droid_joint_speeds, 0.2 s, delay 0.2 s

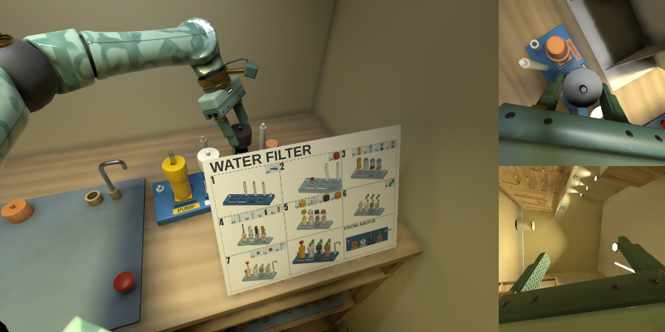R joints 5 21 -120 33 -64 109 -150, -191 -203 744, -79 54 29, 0 -47 88, 110. L joints 101 39 -103 72 144 -87 137, 563 203 1066, -3 -40 -92, -99 11 -1, 55. Torso joints 387. Base. Camera 126 27 1426, 67 23 -71, 33 -94 0

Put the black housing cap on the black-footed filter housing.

[0.00, 0.00, 0.00, -0.01, 0.00, 0.00, 0.00, 0.00, -0.13, 0.00, 0.00, 0.00, -0.11, 0.13, -0.08, 0.58, 0.000, 0.000, 0.000, 0.00]
